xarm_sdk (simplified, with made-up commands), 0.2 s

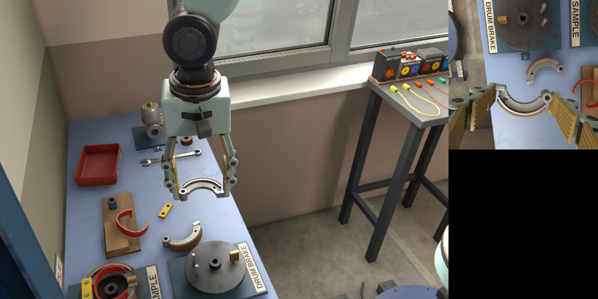R 675 -266 124, 0 -1 -100, 97 -23 1, 94. Camera 805 324 694, -23 -75 -62, -95 30 -1
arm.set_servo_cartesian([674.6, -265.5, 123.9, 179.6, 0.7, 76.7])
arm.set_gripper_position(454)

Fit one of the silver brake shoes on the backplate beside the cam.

arm.set_servo_cartesian([679.4, -214.6, 123.9, 180.0, -0.4, 81.7])
arm.set_gripper_position(407)
